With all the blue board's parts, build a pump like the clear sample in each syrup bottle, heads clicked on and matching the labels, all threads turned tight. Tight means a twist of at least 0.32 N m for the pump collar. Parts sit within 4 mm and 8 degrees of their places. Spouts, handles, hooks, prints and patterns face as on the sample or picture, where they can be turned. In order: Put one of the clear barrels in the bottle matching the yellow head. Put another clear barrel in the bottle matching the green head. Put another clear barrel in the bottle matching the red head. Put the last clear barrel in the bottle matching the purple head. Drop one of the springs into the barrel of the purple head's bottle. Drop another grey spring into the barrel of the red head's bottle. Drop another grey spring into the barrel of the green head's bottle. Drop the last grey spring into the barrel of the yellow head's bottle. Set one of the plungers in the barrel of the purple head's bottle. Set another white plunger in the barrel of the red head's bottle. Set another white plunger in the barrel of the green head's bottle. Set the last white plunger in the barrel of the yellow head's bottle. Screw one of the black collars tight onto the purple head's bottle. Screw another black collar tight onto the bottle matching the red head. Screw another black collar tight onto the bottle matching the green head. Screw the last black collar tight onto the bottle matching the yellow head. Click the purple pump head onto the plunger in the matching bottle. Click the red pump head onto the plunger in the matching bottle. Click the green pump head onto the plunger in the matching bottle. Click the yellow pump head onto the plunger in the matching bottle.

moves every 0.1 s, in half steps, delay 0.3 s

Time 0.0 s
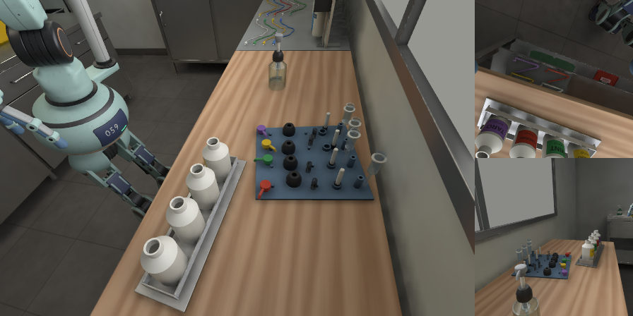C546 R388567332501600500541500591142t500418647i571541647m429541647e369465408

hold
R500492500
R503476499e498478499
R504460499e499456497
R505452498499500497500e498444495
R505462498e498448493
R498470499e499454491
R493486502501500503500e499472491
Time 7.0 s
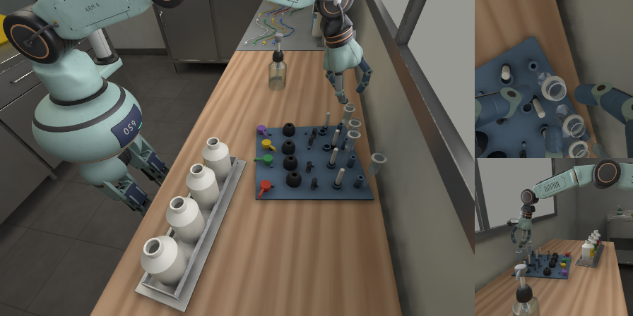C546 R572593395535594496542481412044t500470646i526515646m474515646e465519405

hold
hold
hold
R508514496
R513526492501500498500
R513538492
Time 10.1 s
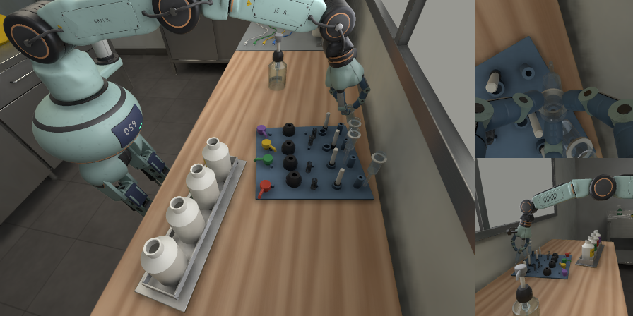C546 R575604393535593497542481411019t500482644i515508645m485508645e467531404

hold
R500480500
R500460500t500505498i490495495m509495495
R500442500i490496495
R496438499i491496495m509496496
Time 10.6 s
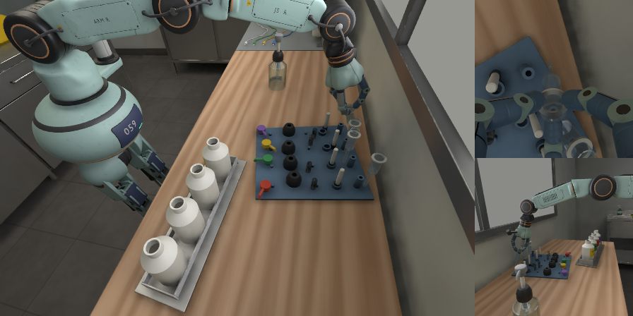C546 R575604393535594497542481411019t500482645i515508645m485508645e467531404

R479440493499500502500
R458446488501500504500
R433450481499500508500
R414454474499500510500
R404460471501500511500
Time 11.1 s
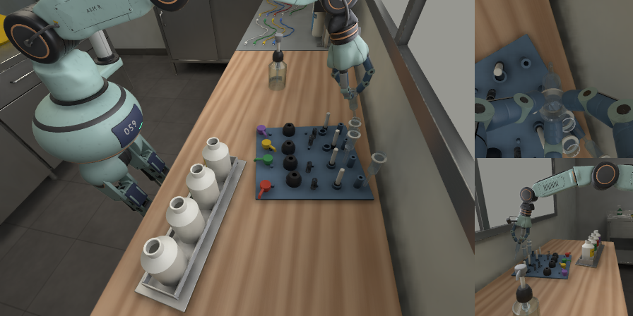C546 R572589392535594496542481412019t500482645i515508645m485508645e466520404

R400466470500500513500
R399470469500500513500
R400472470500500513500
R399474469500500513500
R400476470500500513500
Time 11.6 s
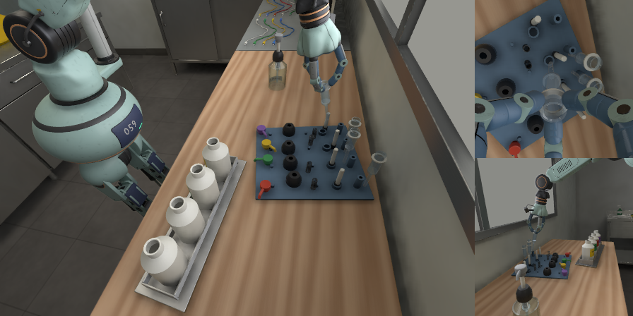C546 R548578385527596496544484412019t500482645i515508645m485508645e452489401

R400478470500500513500
R400480470500500513500
R399482469498500512500
R399482469499500510500
R399484467501500511500
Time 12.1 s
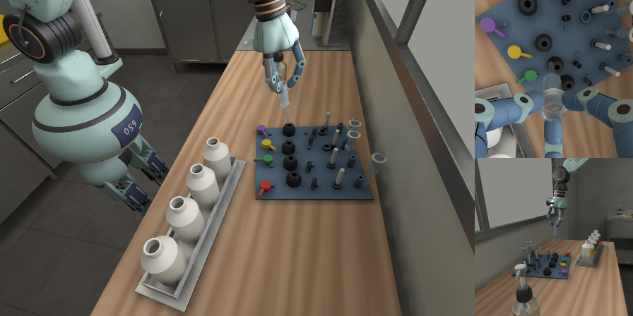C546 R520571377517598496546488412019t500482645i515508645m485508645e436471399

R401486468500500513500
R402490470500500513500
R404492471500500513500
R424496476499500510500
R451498483
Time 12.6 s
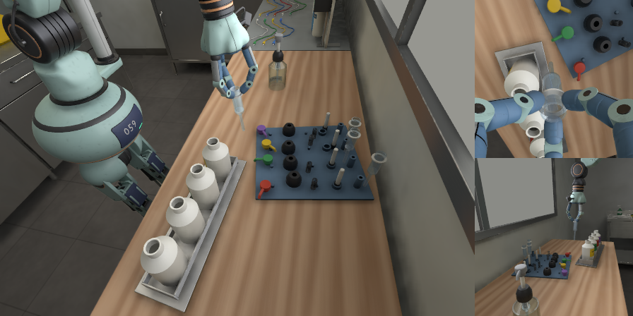C546 R492567368509600495547492412019t500482645i515508645m485508645e419460398

R475500492501502504500
hold
R500500500499500502500
hold
R500502500
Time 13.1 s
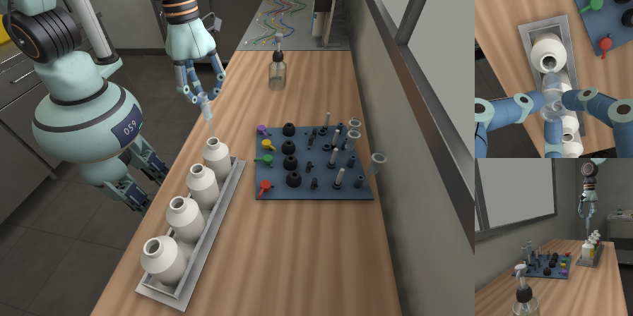C546 R477566364503600495546494412019t500482645i515508645m485508645e410455399

R501516498
R499534496501500503500
R498550495
R499560497500500500500
R500560500
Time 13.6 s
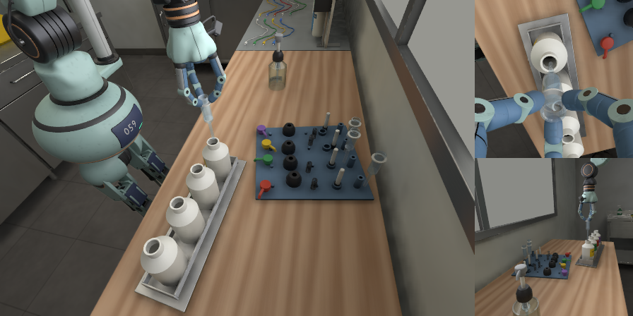C546 R477570363502600495547495412019t500482645i515508645m485508645e412456397

R499554502
R499540502
R500528500
R500522500
R500524500
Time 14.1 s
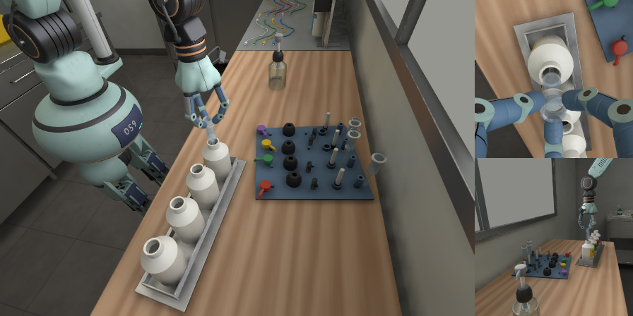C546 R476584363501600495547495412019t500482645i515508645m485508645e420461394

R500526500
R500528500
R500534500
R500536500
R500530500
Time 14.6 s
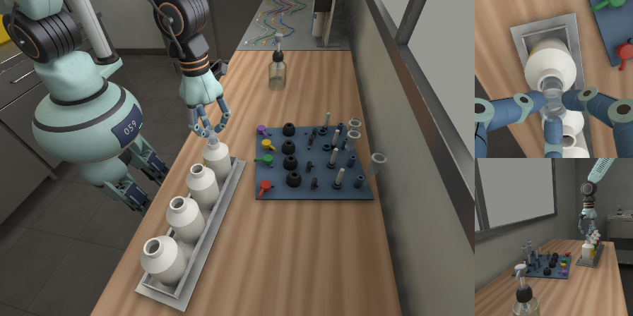C546 R477590363502600495547495412019t500482645i515508645m485508645e423463392

R500520500
hold
hold
Rt500504499i491497496
hold
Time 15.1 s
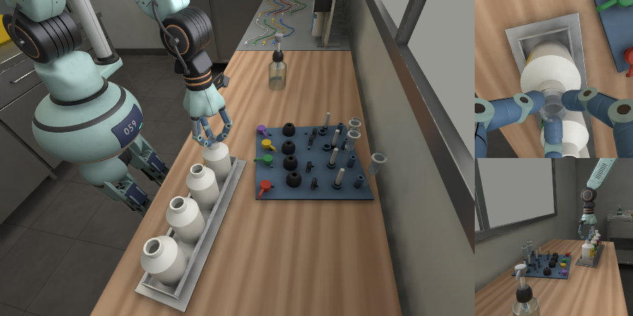C546 R477598363502600495547495412019t500482645i515508645m485508645e427467390

Rt500503499i493497497m506497497
Rt500501500i498499499m502499499
R500500500t500499500i501500500m499500500
Rt500496500i503501500m497502500
R502496501
R502480501i502501500
R508466501501500498500t500494501i506504501m494504501
R530466500501500496500t500493501i507505501m492504501
R552472501500500494500t500493501i507505501m493504501
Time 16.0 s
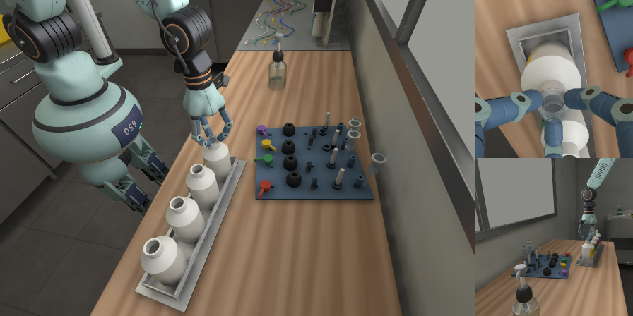C546 R477596363502600495547495412025t500479645i518509645m482510645e426466391

R578480501499500491500
R594488503499500489500t500498501
R601494503501500490500t500499501m499501500
R603498502501502490500
R603502502500502487500
